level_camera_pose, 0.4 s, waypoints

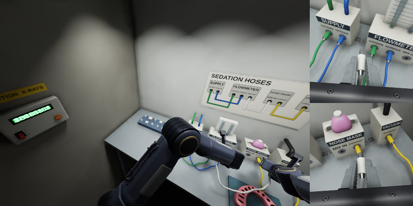R 602 561 281, 56 62 55, 71 0 -71, 14. L 367 566 421, 17 61 77, 98 0 -22, 14. Base. Camera 718, 0 53 85, 100 0 0
R651640320556562555571500429014 L592642355517561577598500478014 B500500500

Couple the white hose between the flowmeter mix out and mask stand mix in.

R661648327541562567585501448000 L620654353536561571589500455000
